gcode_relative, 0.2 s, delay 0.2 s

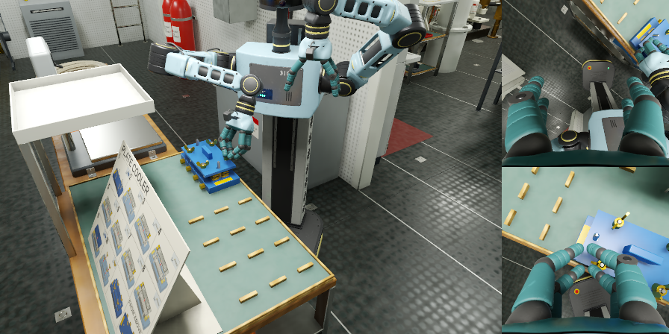R 426 -51 111, 49 -15 -86, -28 -96 1, 3, tips 19 -10 131, 19 10 131, -19 12 132, -19 -9 131. L 372 177 341, 0 0 -100, 0 -100 0, 112, tips 19 66 131, 19 -66 131, -19 -66 131, -19 66 131. Base. Camera 1299 331 710, -78 -28 -56, -33 94 -2

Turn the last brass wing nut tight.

T1 G91 G1 X-1.2 Y-23.6 Z-0.4 A0.0 B0.0 C0.0 S3.3
T2 G91 G1 X0.3 Y0.4 Z-0.1
